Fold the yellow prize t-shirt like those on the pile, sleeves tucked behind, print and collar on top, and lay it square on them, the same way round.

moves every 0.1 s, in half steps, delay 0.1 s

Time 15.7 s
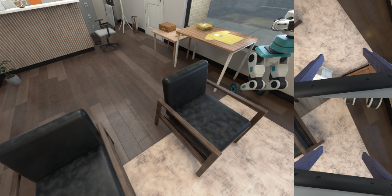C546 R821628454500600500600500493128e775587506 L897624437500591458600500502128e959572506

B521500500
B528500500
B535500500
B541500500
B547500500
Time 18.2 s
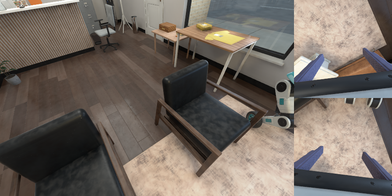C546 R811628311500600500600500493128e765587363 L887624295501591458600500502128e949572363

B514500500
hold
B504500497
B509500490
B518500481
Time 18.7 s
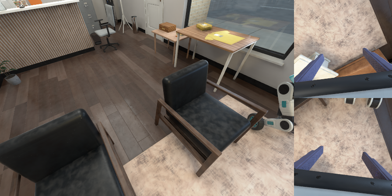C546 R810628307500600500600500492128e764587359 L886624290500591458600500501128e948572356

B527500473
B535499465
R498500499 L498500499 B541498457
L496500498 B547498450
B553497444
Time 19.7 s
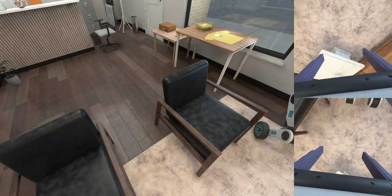C546 R752628283500600500590500456128e726587350 L816624239485591461593500464128e895572275

R499500502 B570495426
B569495427
B567496429
B565496431
B562496434
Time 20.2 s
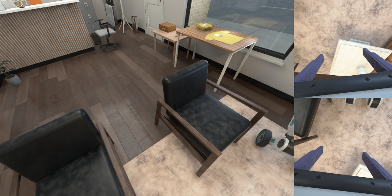C546 R706628281500600500574500433128e700587352 L755624221475591467580500440128e841572234

R500500500 B558496439
B553497444
B547498450
B540499457
B534499465
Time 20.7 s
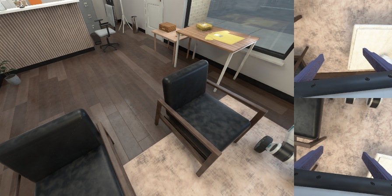C546 R670628288500600500558500418128e681587358 L706624219468591473565500424128e795572214

R503498499 L503498499 B527499472
B519500480
B510500489
R503498499 L504498500499500502500
hold
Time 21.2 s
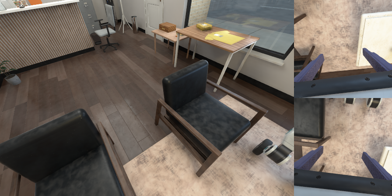C546 R658628293500600500551500414128e675587361 L688624221466591476559500419128e780572209

hold
hold
hold
hold
hold
B503500500
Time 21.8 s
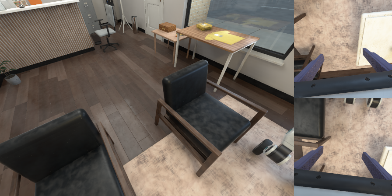C546 R658628292500600500551500414128e675587361 L688624221466591475559500419128e781572209

B509500500
B514500500
B519500500
B524500500
B529500500
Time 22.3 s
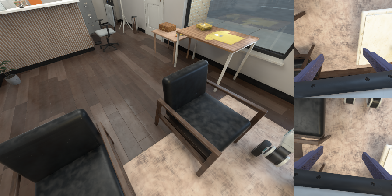C546 R651628288500600500551500414128e668587356 L681624217465590475559500419128e773572205

B533500500
B537500500
B542500501
B546500501
B550500500
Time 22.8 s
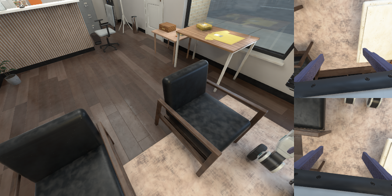C546 R633628277500600500551500414128e650587345 L663624205466591475559500419128e755572194

B553500500
B556500500
B560500500
B563500500
B565500501
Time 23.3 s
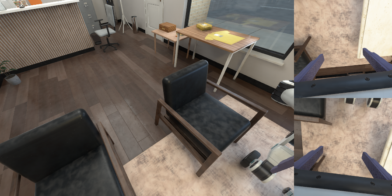C546 R605628260500600500551500414128e622587329 L636624189466591475559500419128e728572177

B567500501
B569500500
B571500500
B572500500
B573500500
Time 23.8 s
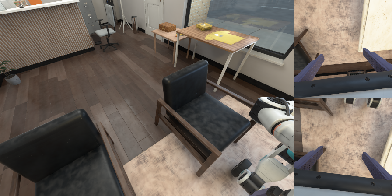C546 R572628240500600500552500414128e589587309 L603624169466591475559500419128e695572157

B574500501
B574500501
B573500500
B573500500
B572500500
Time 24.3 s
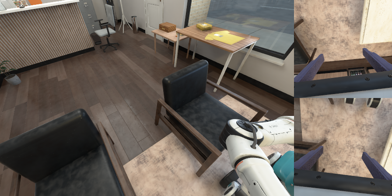C546 R538628219500600500552500414128e554587287 L568624148466591475559500419128e660572136

B571500500
B570500501
B568500501
B565500500
B563500500
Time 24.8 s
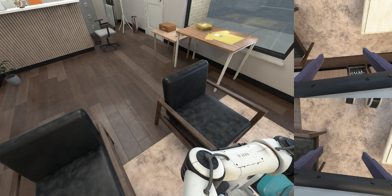C546 R505628199500600500552500414128e522587268 L536624128466591475559500419128e628572117

B560500500
B557500500
B554500500
B551500501
B547500501
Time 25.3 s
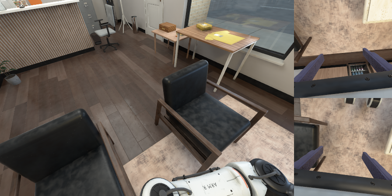C546 R479628183500600500552500415128e495587251 L509624112466591475559500420128e602572100

B542500500
B538500500
B533500500
B529500500
B524500500
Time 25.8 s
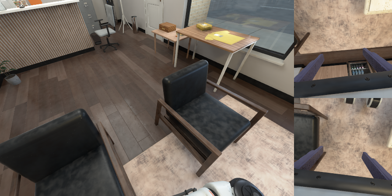C546 R461628172500600500552500415128e478587241 L492624101466591475559500420128e584572090

B520500500
B515500500
B510500500
hold
hold
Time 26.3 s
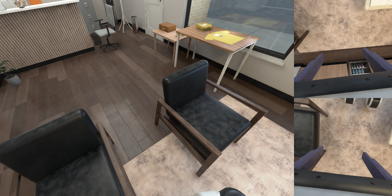C546 R455628169500600500552500415128e472587237 L486624097466591475559500420128e578572086

hold
hold
hold
hold
B504500500
B509500500
